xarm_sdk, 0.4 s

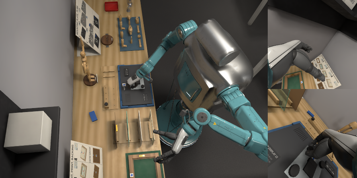R 383 -239 55, 0 0 -100, 100 -9 0, 10, tips 18 29 125, 16 63 126, 7 45 69. L 510 310 608, 79 -37 -49, -37 -92 11, 96, tips 15 12 123, 21 -106 124, 4 -106 125. Base. Camera 705 472 1591, -19 -40 -90, -92 38 3
right.set_servo_cartesian([382.8, -238.5, 55.3, -179.7, -0.1, 84.9])
right.set_gripper_position(84)
right.move_thumb(18.5, 29.0, 124.9)
right.move_index(16.4, 62.5, 125.6)
right.move_middle(6.9, 44.6, 69.4)
left.set_servo_cartesian([510.4, 310.2, 608.2, 167.5, -59.7, -10.8])
left.set_gripper_position(850)
left.move_thumb(15.2, 12.0, 123.1)
left.move_index(21.2, -105.6, 124.2)
left.move_middle(4.1, -106.2, 125.3)
base.move(0.0, 0.0, 0.0)

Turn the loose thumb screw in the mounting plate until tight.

right.set_servo_cartesian([382.5, -240.9, 55.8, -179.7, 0.1, 84.7])
right.set_gripper_position(154)
right.move_thumb(14.0, 24.2, 124.5)
right.move_index(17.5, 68.4, 125.9)
right.move_middle(6.9, 44.6, 68.7)
left.set_servo_cartesian([510.0, 309.7, 608.5, 167.5, -59.6, -10.8])
base.move(-0.1, 0.0, 0.0)
